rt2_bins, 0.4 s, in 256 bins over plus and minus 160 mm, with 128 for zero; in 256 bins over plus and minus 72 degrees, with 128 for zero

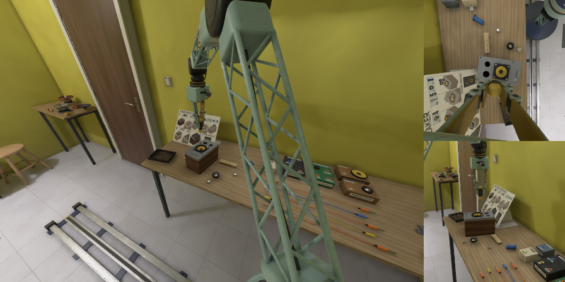R 878 -94 314, 0 0 -100, -49 87 0, 30. Base. Head -24 32. Camera 62 174 722, 77 -34 -54, -40 -92 0

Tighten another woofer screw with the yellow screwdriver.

0 129 127 128 128 128 190 223 128 128 128 128 128
